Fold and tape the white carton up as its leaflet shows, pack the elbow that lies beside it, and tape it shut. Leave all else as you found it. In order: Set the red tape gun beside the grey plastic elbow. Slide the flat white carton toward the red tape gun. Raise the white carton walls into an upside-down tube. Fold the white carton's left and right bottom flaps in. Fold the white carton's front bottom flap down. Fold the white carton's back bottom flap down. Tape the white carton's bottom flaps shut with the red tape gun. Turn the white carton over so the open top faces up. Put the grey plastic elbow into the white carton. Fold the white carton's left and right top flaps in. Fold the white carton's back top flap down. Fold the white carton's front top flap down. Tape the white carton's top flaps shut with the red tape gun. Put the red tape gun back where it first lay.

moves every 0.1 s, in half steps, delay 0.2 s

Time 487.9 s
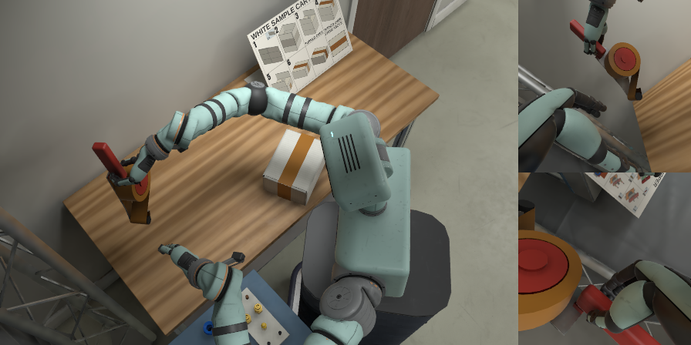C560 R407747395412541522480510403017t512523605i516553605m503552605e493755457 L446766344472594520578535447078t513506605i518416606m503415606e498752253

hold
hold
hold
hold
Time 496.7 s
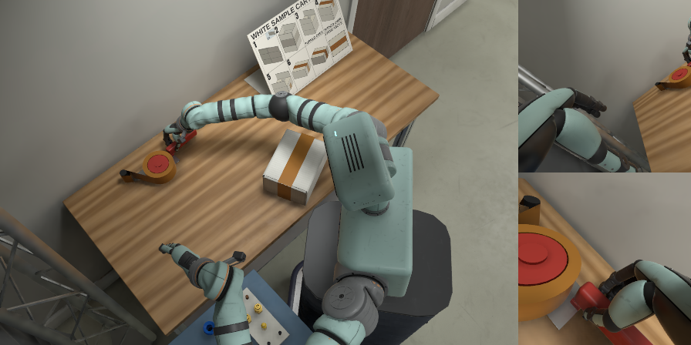C560 R415846478491596475415506553016t518523605i519553605m504551604e513790476 L447766345471594520578535447078t513506605i518416606m503415606e497752254

Rt501500500i501500500m500499500
Rt501499500i501501500m500501500
Rt500499500i500501500m500502500
Rt500499500i500502500m500503500
Rt500498500i500502500m500503500
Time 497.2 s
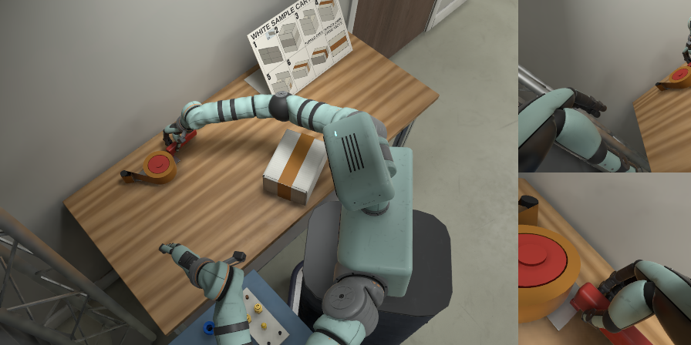C560 R415846477491596475415506553020t518521605i519554606m504552605e513790476 L447766345471594520578535447078t513506605i518416606m503415606e497752254

Rt498493499i500509499m500508500
Rt497489499i499513499m500513500
Rt496488500i499514500m500515501
Rt497492500
Rt498496500
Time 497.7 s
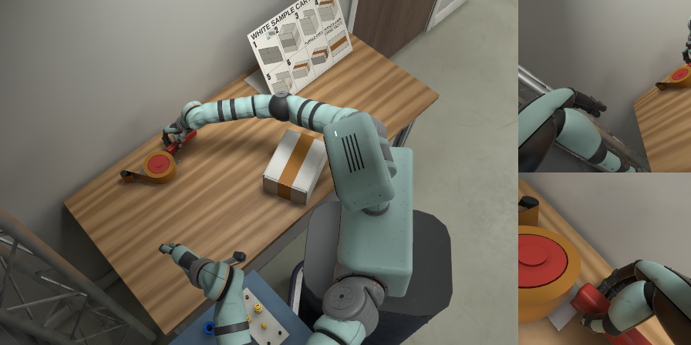C560 R415845477491596474415506553035t516515604i519563605m504561605e513790476 L447766344471594520578535447078t513506605i518416606m503415606e497752254

hold
hold
Rt499500500
R504478501
R504442501
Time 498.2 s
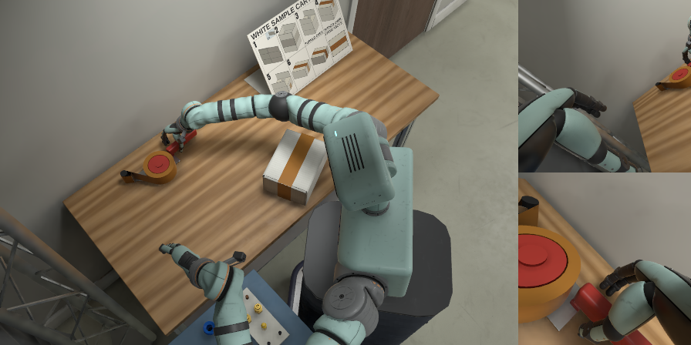C560 R415845477491596474415506553052t513507604i518572606m504571606e513790476 L447766344471594520578535447078t513506605i518416606m503415606e497752254

R505420495
R512414490
R521418479506498503500t500495500i499505500m500506500e517466531
R532422466515496508500t500489500i499511500m500512500
